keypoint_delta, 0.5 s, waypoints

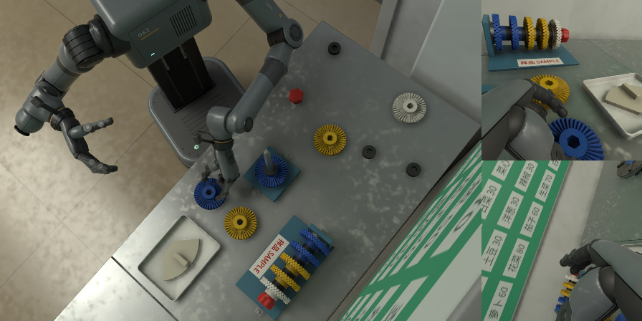R -473 1143 403, 99 -6 -10, -8 34 -94, 96, tips 17 -13 122, 29 106 123, 6 107 125, -18 107 121. L -266 1484 373, -56 72 -42, -67 -9 74, 37, tips 17 -10 124, 27 -83 125, 6 -44 75, -13 -40 66. Base. Camera 1534, -12 95 29, 99 12 0

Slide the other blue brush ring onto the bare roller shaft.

R500500500 L493520496497500500504501495t500500500i500499500m500500500r500500500 B500500500
